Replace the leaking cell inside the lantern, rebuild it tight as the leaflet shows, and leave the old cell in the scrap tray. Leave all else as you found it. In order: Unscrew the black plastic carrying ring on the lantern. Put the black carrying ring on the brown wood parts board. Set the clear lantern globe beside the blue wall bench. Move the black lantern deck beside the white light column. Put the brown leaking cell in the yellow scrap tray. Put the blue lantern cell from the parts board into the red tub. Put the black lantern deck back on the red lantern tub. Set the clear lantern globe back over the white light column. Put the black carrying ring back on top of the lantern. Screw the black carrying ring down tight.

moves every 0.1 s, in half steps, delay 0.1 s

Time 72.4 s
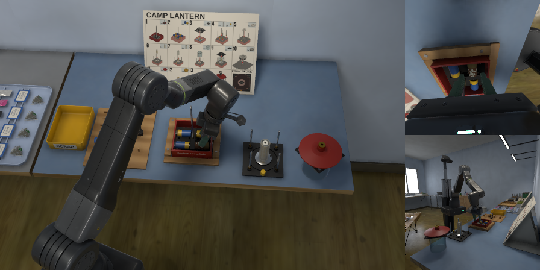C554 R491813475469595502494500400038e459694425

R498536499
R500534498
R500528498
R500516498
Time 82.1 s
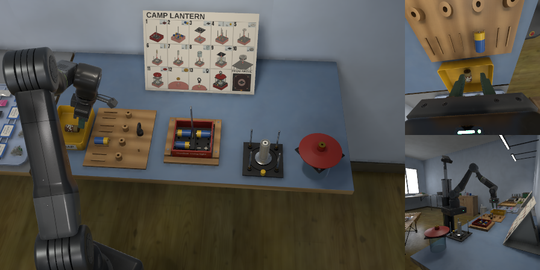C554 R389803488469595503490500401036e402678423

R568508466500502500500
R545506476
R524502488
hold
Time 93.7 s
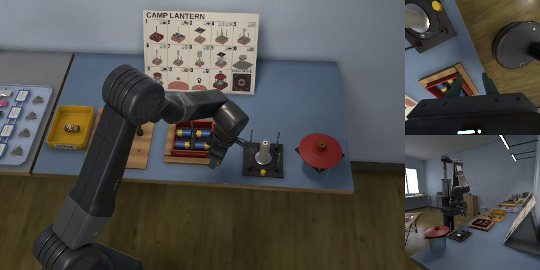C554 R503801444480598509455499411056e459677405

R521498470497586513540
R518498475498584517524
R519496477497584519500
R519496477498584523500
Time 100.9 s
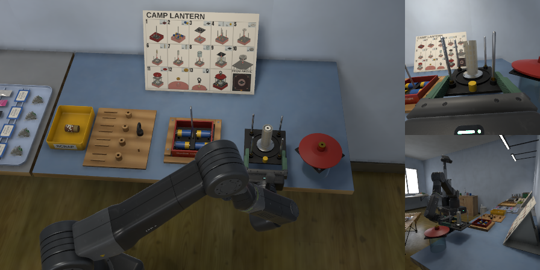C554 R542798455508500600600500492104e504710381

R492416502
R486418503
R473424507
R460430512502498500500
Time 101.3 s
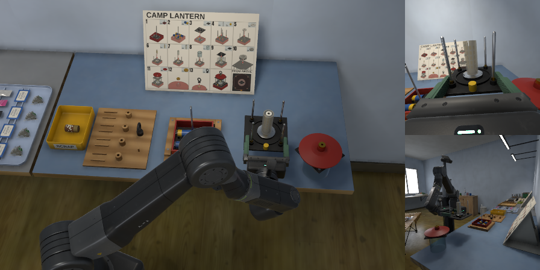C554 R542782455508501600600500492104e496696379

R445440518
R431452522
R422466524
R416480526
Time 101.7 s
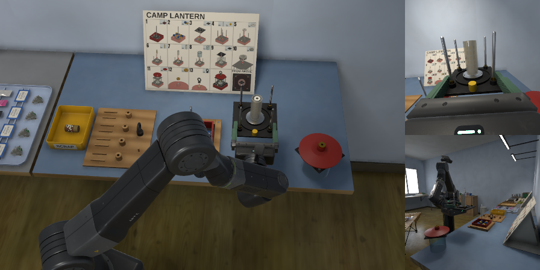C554 R532769458507500600600500493104e486685380

R414490526502498500500
R412494527
R414496528
R414498526502498500500
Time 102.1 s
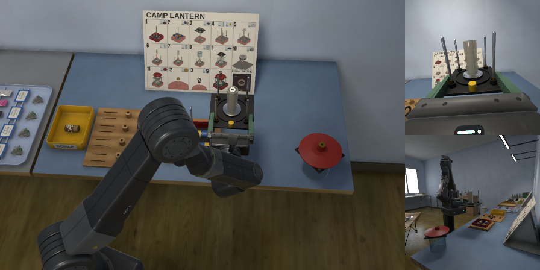C554 R512766465507500600600500493105e478679384

R414496526
R416496526
R422498524
R433498519
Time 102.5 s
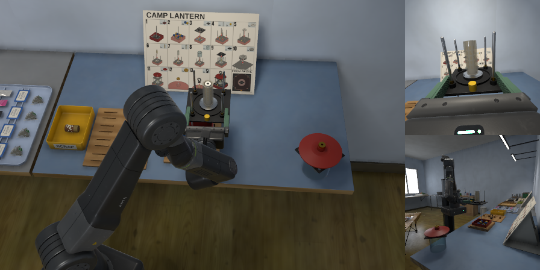C554 R494766471506500600600500494105e471676390

R450496515502498500500
R465496509
R480498503
hold
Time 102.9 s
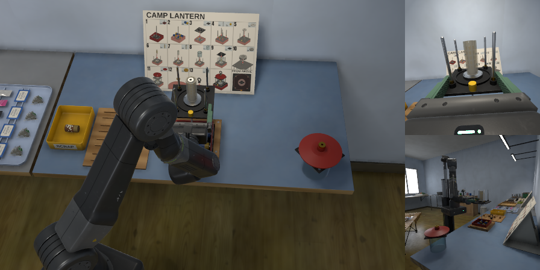C554 R483766474506500600600500494105e467675394

hold
hold
R500504498
R498512499
R498514499
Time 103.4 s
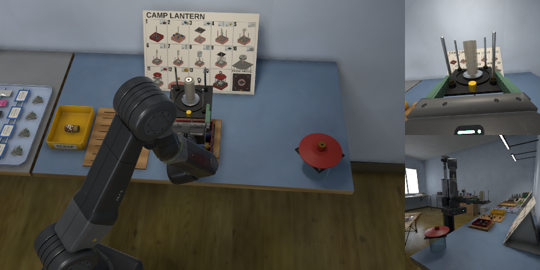C554 R483766474505500600600500495105e467676394

R498512499
R498510499
R498510499
R498510499
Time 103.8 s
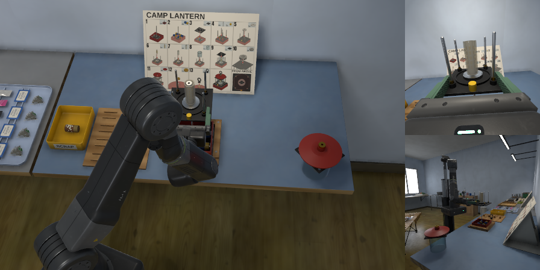C554 R483770474505500600600500495105e470678396

R498508499
R498504499
hold
hold
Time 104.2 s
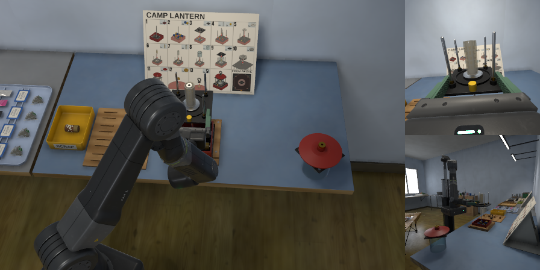C554 R483772474505500600600500495105e471680397

hold
R498510500
R498524500
R498530499
R498532499
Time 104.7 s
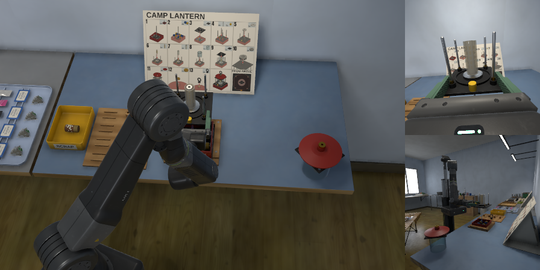C554 R483775475505500600600500495105e473683399

R498540499
R498548499
R498556499
R498560499
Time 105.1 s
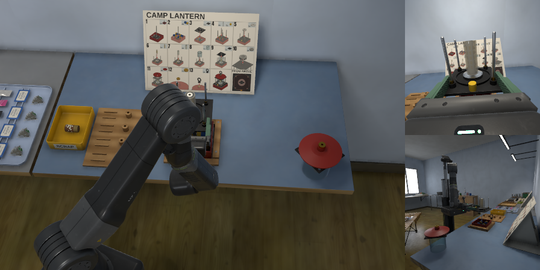C554 R483784475505500600600500495105e479691403

R498562499
R498560499
R498556499
R498550499
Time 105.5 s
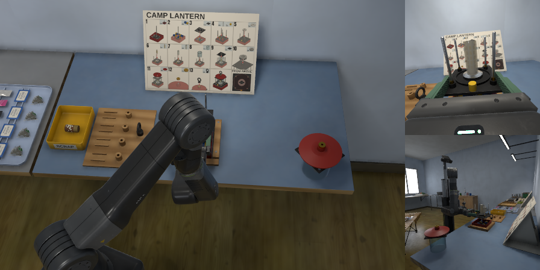C554 R483797475505500600600500495105e487704408

R498538499
R498526499
R498518499
R498512500
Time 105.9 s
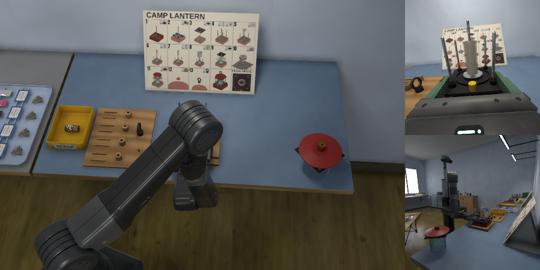C554 R483806474505500600600500495105e491714411

R498510500
R498510499
hold
hold
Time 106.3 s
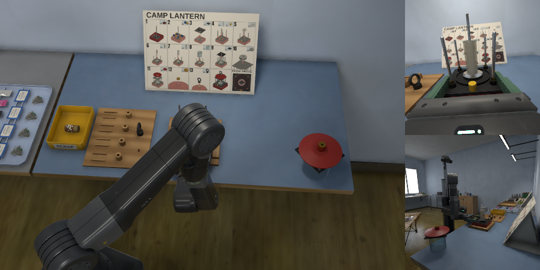C554 R483810474505499600600500495105e492717412

R498500500500502500500
hold
R498500499500502500500
hold
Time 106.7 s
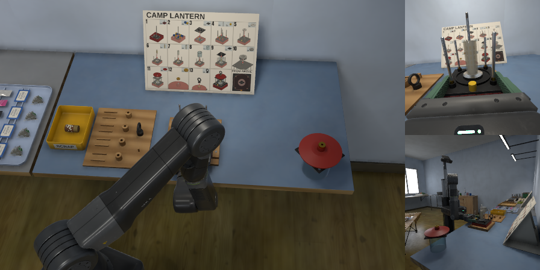C554 R483810475506499600600500494105e492717412

hold
R498500499500498500500
R500500498500496500500
R500500498500494500500
R498500499500498500500
hold
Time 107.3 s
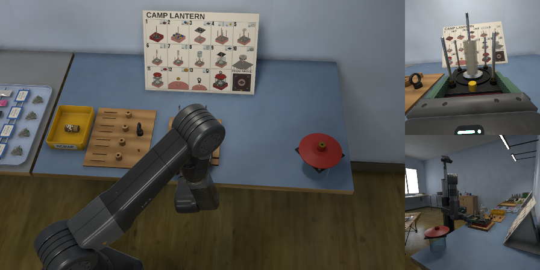C554 R483810474504499600600500496105e492717412

R498500500500502500500
hold
R498500499500502500500
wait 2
R498502499500502500510
hold
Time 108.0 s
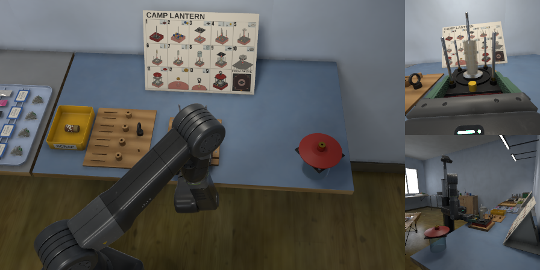C554 R483810474505499600600500495104e492717412

hold
hold
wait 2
R495496489
R495490474
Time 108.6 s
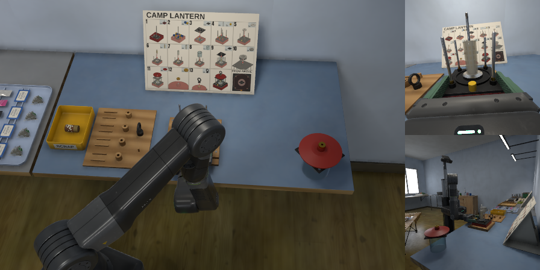C554 R483810474505499600600500495110e492717412

R497488449
R500490426
R501494407
R505494400
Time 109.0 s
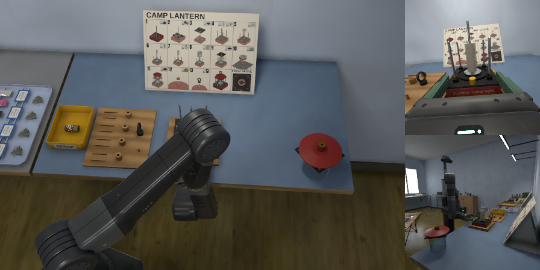C554 R483808464506499600600500494110e496716405

R523496403
R544498412500500500492
R568498433500502500500
R585500452
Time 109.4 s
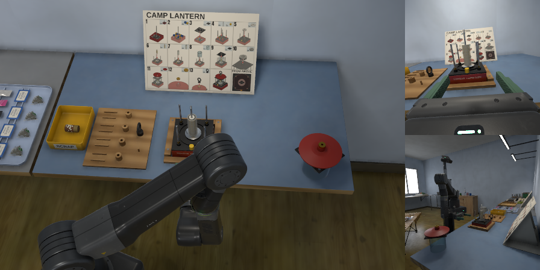C554 R488807444506499600600501494110e505716386

R595502469498502499500
R602502478498504499500
R603500482500506500500
R601500482
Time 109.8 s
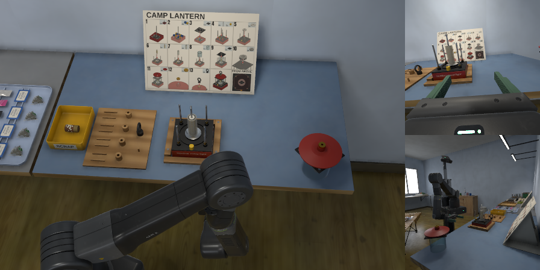C554 R508808436508500600600500492102e508714374

R601502482500504500500
R601502482498504499500
R603500482498504499500
R601500482500504500500
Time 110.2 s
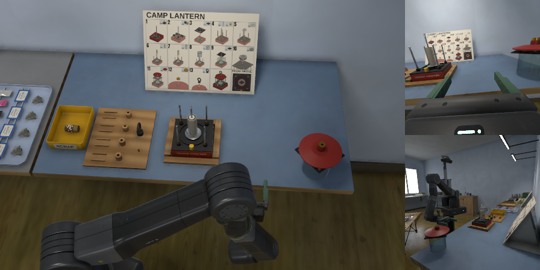C554 R527808433510500600600500490102e510715368

R601502482500506500500
R601502482
R600502481500504500500
R601500482500506500500
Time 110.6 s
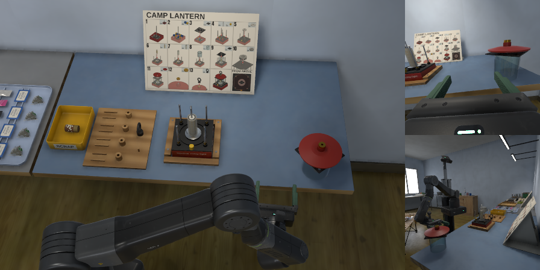C554 R553809429512500599599500488102e512720364

R597500483
R591500483500504500500
R573500486500504500500
R551500491
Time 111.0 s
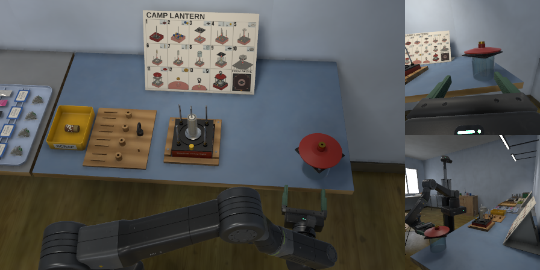C554 R574809425515500599599500485102e516729361

R524498496
R506500499
hold
hold
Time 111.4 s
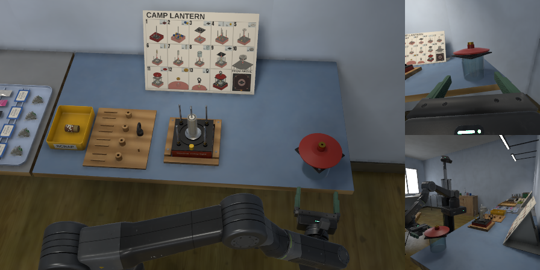C554 R581810424515500599599501485102e517733360

R503496526500502498493
R508496554
R510496570500498500500
R512496571
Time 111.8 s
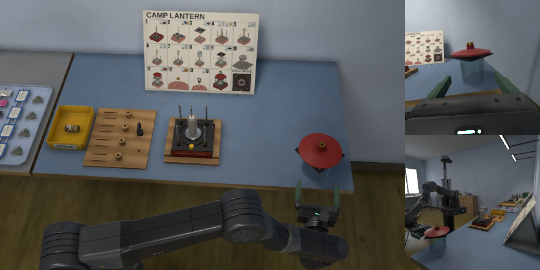C554 R583810431516500599599500484099e517733363

R509496568
R505498561
R507498550
R505496544
